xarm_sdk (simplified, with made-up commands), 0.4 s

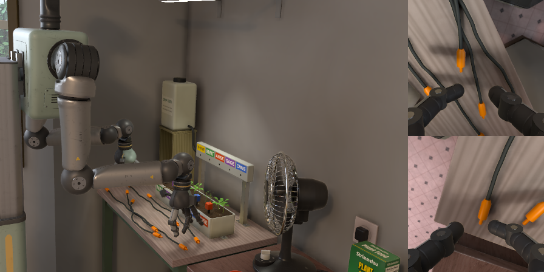R 410 -280 70, -4 -9 -100, 90 44 -7, 25, tips 0 -23 145, 23 98 133, 0 21 146, -23 98 133. L 403 205 100, 7 4 -100, -83 55 -4, 26, tips 0 23 145, 23 -102 129, 0 -21 147, -23 -102 129. Base. Camera -318 -1597 751, 51 83 -22, 86 -51 5
right.set_servo_cartesian([409.9, -279.6, 69.7, -175.7, 3.5, 116.3])
right.set_gripper_position(172)
right.move_thumb(0.0, -22.5, 144.9)
right.move_index(23.0, 97.8, 133.4)
right.move_middle(0.0, 20.6, 146.2)
right.move_ring(-23.0, 97.8, 133.4)
left.set_servo_cartesian([403.0, 205.1, 99.8, -178.0, 4.1, -123.6])
left.set_gripper_position(174)
left.move_thumb(0.0, 23.0, 144.8)
left.move_index(23.0, -102.4, 129.2)
left.move_middle(0.0, -20.6, 146.8)
left.move_ring(-23.0, -102.4, 129.2)
base.move(0.0, 0.0, 0.0)

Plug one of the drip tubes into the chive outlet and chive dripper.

right.set_servo_cartesian([409.8, -279.7, 69.4, -175.8, 3.5, 116.3])
right.set_gripper_position(173)
right.move_thumb(0.0, -22.4, 145.0)
right.move_index(23.0, 102.5, 128.8)
right.move_middle(0.0, 21.0, 146.3)
right.move_ring(-23.0, 102.5, 128.8)
left.set_servo_cartesian([410.6, 180.0, 75.8, -183.3, 3.7, -137.1])
left.move_thumb(0.0, 22.9, 145.6)
left.move_index(23.0, -102.3, 129.3)
left.move_middle(0.0, -20.9, 146.9)
left.move_ring(-23.0, -102.3, 129.3)
base.move(0.1, 0.1, 0.0)
